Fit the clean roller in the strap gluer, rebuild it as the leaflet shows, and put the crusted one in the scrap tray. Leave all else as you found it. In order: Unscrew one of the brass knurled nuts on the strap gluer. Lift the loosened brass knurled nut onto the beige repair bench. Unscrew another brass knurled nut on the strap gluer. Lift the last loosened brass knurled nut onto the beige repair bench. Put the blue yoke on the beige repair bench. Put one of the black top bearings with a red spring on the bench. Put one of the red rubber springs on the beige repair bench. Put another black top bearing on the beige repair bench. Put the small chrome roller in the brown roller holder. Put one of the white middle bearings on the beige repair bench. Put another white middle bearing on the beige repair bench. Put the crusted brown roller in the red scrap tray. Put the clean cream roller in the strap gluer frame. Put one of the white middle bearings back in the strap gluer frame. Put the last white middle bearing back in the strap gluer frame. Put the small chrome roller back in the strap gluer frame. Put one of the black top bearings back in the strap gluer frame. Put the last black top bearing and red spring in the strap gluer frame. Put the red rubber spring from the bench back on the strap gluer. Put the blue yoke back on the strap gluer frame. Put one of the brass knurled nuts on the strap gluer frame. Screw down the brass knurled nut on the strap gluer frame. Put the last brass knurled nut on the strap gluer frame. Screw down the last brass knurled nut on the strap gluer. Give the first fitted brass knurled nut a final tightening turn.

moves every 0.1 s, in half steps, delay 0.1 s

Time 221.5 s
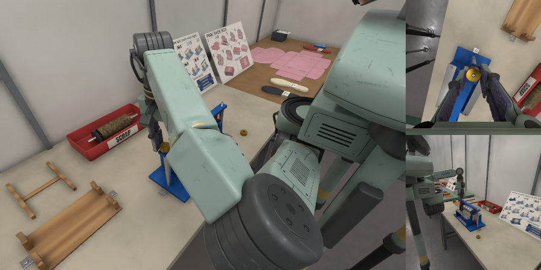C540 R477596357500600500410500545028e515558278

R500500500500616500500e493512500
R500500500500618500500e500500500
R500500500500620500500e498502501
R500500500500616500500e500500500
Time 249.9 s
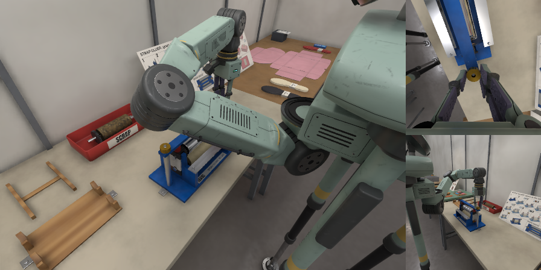C540 R520596415500600500439500579028e483548334

hold
hold
R500502500500548500500
R500502500500598500500e465566530
R500502500500618500500
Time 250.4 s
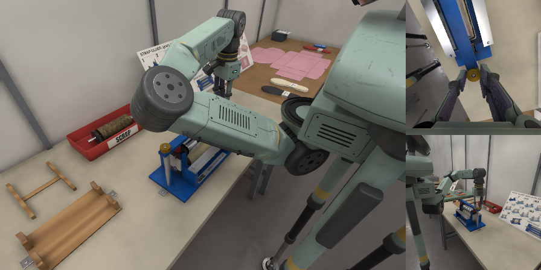C540 R520596415500600500460500592028e479555337

R501502502500620500500e481540521
R501502502499618498500e497506502
R501502502499620498500e501496494
R501502502500620500500e498504501
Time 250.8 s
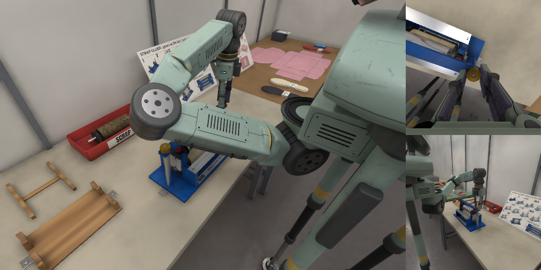C540 R519596415500600500546500589028e477559339

R501502502500620500500e497506502
R501502502499620498500e497504500
R501502502499618498500e500500500
R501502502500618500500e502496499
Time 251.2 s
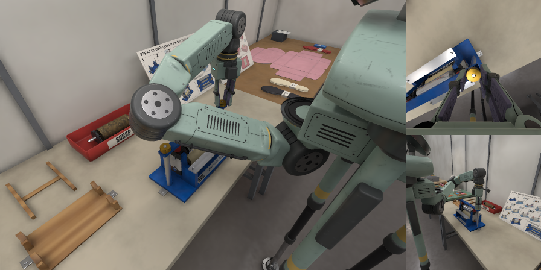C540 R519596415500600500598500519028e477560340

R501502502500620500500e500500500
R501502502499620498500e498502501
R501502502499618498500e498502501
R501502502500618500500e500500500
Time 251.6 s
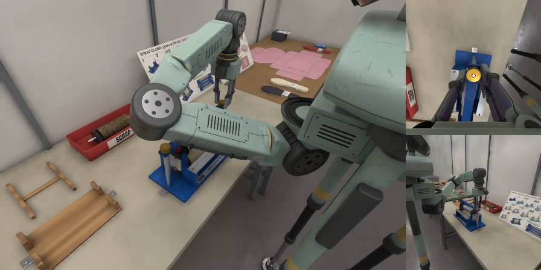C540 R519596415500600500575500434028e477560340

R501502502500618500500e500500500
R501502502499620498500e498502501
R501502502499618498500e500498500
R500502500500616500500e502498499
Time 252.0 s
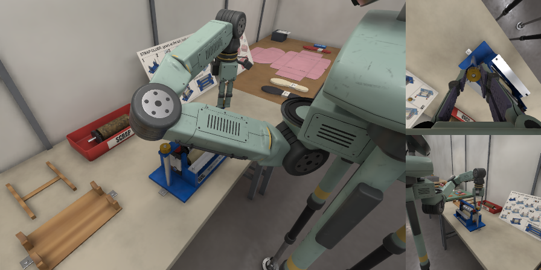C540 R519596415500600500496500400028e477560339

R500502500500620500500e500500500
R500502500500618500500e498506504
R500502500500620500500e498506504
R500502500500618500500e501500502
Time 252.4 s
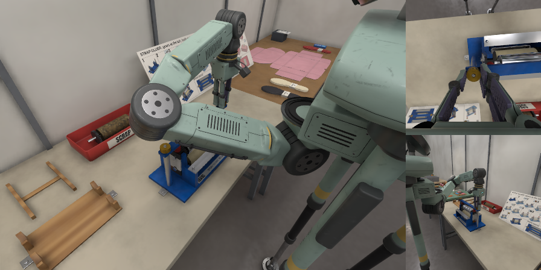C540 R520596415500600500413500450028e477560340

R500502500500612500500e497508507
R500502500500570500500
R500502500500524500500
hold
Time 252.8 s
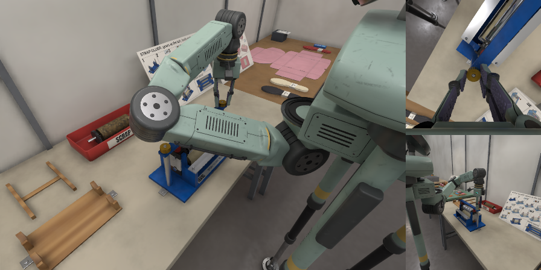C540 R520596415500600500400500501028e476562341

hold
R500502500500496500515
R500502500500484500508
R500502500500444500500
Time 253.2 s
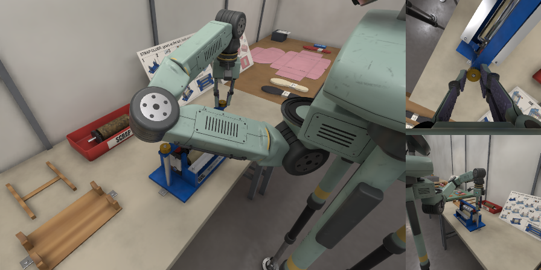C540 R520596415500600500400500497028e476561340

R500502500500404500500e528440470
R500502500500388500500
R500500500500384500500e520462483
R500498500500384500500e505492496
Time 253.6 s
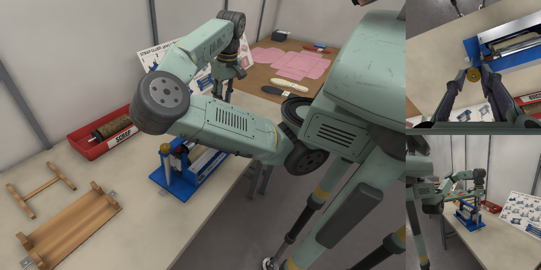C540 R520596415500600500432500427036e482550335

R498500501500382500500e498504504
R500500500500382500500e502498499
R500500500500386500500e503494498
R500500500500386500500e502498499
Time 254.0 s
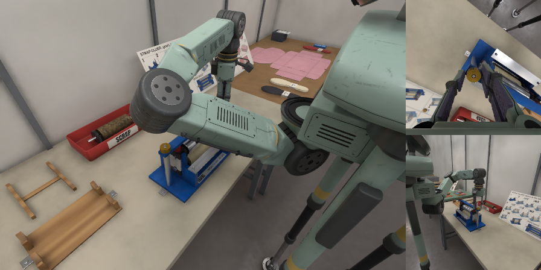C540 R520596415500600500514500401036e482550335

R498500501500382500500e500500500
R500500500500382500500e498504501
R500500500500382500500e497506502
R500500500500384500500e497506502
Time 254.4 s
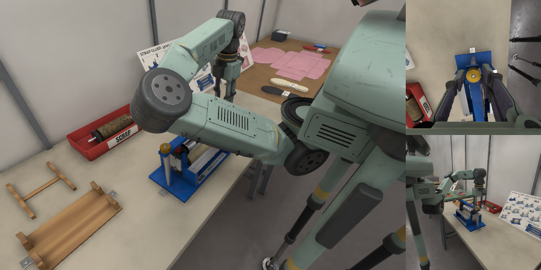C540 R520596415500600500586500449036e482550335

R499500498500384500500e498504501
R499500498500384500500e505492496
R500498500500384500500e505492496
R500498500498384501500e501498502
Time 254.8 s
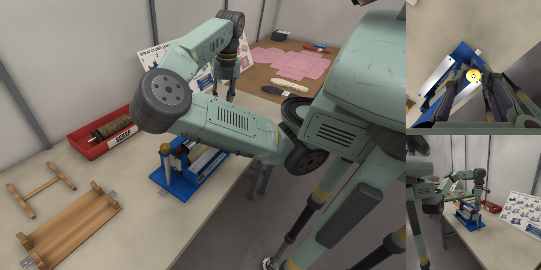C540 R519596415500600500590500544036e482550334

R500500500500384500500e498504504
R500500500500384500500e497506502
R502500499500384500500e498504501
R500500500500386500500e500502503
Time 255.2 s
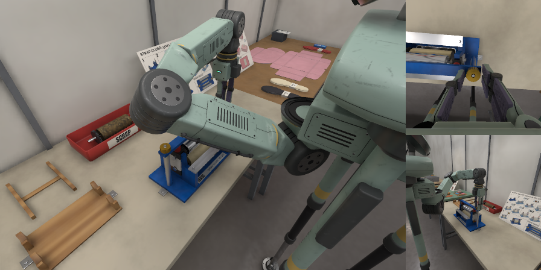C540 R520596415500600500533500594036e482551335

R500500500498384501500e503492498
R500500500498384501500e506490498
R500500500500394500484e515476489
R500500500500430500500
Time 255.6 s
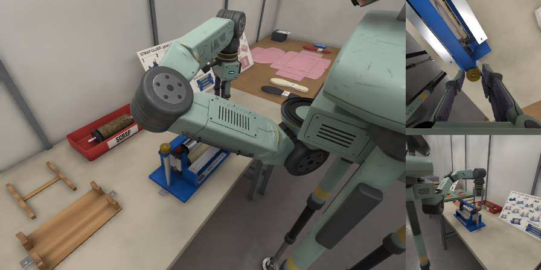C540 R519596415500600500451500587036e483548334

R502500499500476500500
R500500500500540500500
R500500500500594500500e464562526
R500500500500616500500
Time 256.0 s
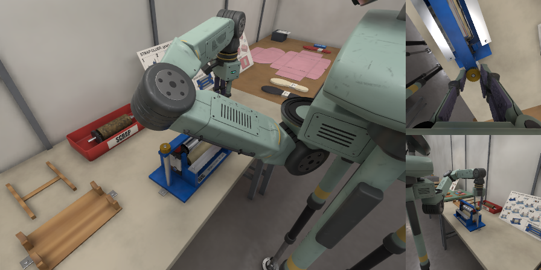C540 R519596415500600500470500596028e481551335

R500500500502620499500
R500500500502618499500e485536516
R500500500500616500500e498504504
R500500500500618500500e502496499
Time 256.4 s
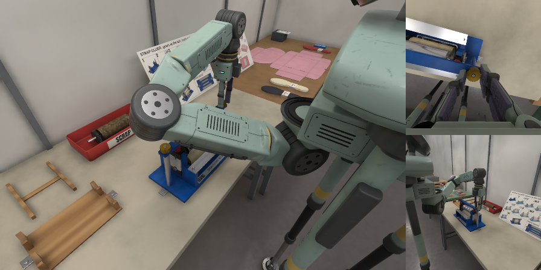C540 R519596415500600500557500582028e477560340

R500500500499618498500e502494496
R500500500500620500500e501500502
R501500502500616500500e500502503
R501500502499616498500e500500500
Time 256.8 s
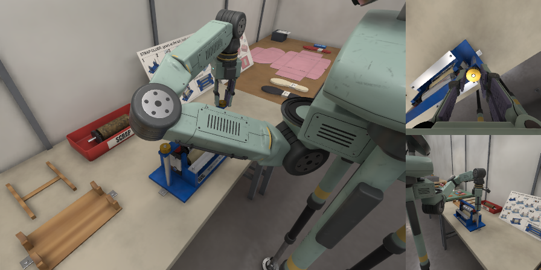C540 R519596415500600500600500506028e477560340

R501500502500618500500e500498500
R501500502500618500500e500496497
R501500502499618498500e498502501
R501500502499620498500e498502501
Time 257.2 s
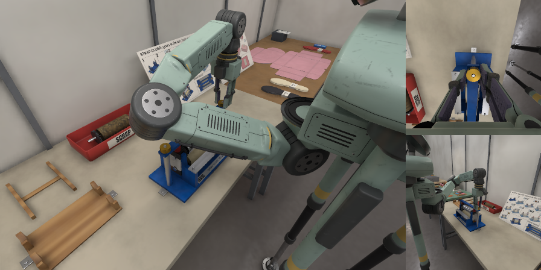C540 R519596415500600500568500427028e477560340

R501500502499620498500e500498500
R501500502499616498500e499500498
R501500502499618498500e498502501
R501500502499618498500e498502501
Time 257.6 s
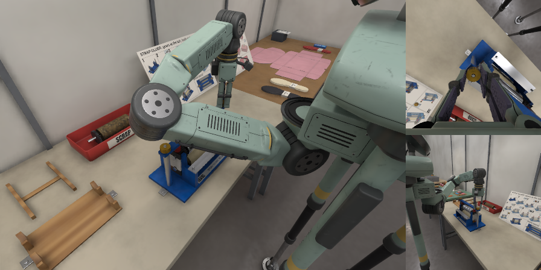C540 R519596415500600500486500401028e477560339

R501500502500620500500e500498500
R501500502500620500500e500498500
R501500502500620500500e498506504
R501500502500620500500e498506504
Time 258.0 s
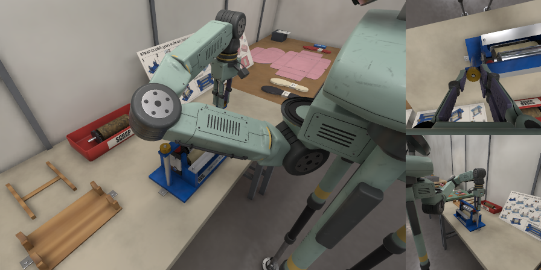C540 R519596415500600500413500450028e477560340

R501500502500612500500e492520513
R501500502500570500500
hold
hold
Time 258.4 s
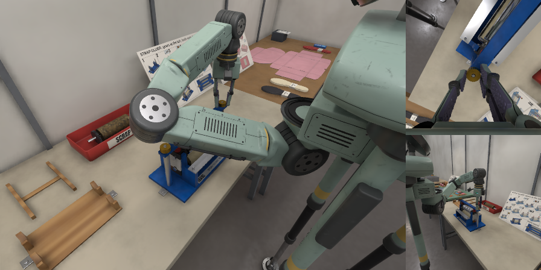C540 R519596415500600500400500501028e476564342

R501500502500500500500
R501500502500500500514
R501500502500496500508e505486494
R500500500500482500500e511472485
R500500500500444500500
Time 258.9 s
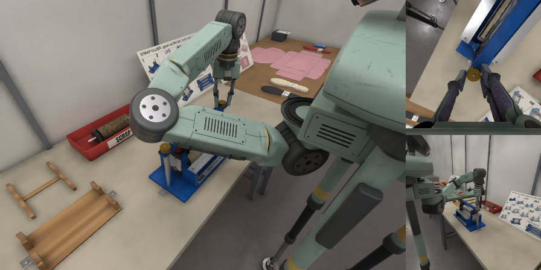C540 R520596416500600500400500499036e477561340

R499500498500404500500e528440467
R500500500500388500500e529440469
R500500500500384500500e514474485
R500500500500384500500e499502498
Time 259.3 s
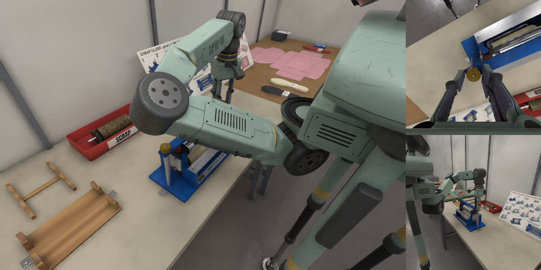C540 R520596415500600500425500433036e482550335

R500500500500386500500e502496496
R500498500500382500500e504492495
R500500500500386500500e500498497
R498502501500384500500e497504500
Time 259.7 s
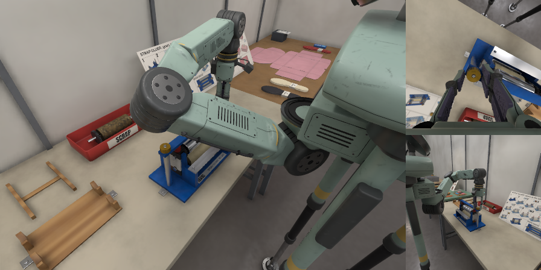C540 R520596415500600500504500400036e482550335

R500500500500386500500e497506502
R500498500501382502500e497508502
R499500498501382502500e498506501
R500500500500386500500e503494498
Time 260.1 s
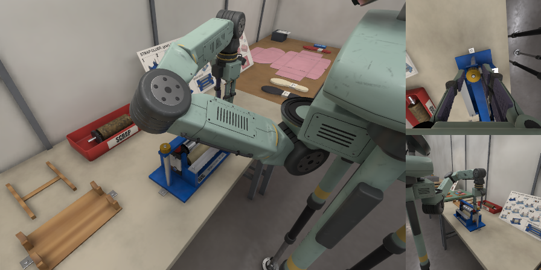C540 R519596415500600500586500449036e481551335

R500500500500386500500e505490496
R500500500500384500500e502496499
R500500500500384500500e498504501
R500500500500384500500e497506502
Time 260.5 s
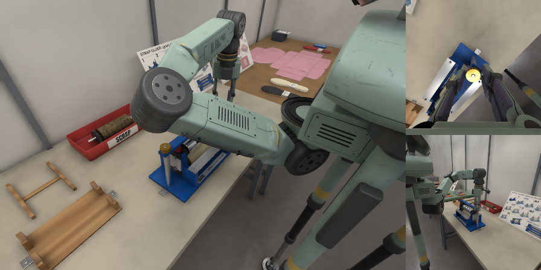C540 R519596415500600500597500523036e482550335

R500500500500382500500e497506502
R500500500500386500500e498502501
R500500500500384500500e500500500
R502500499500384500500e503494498
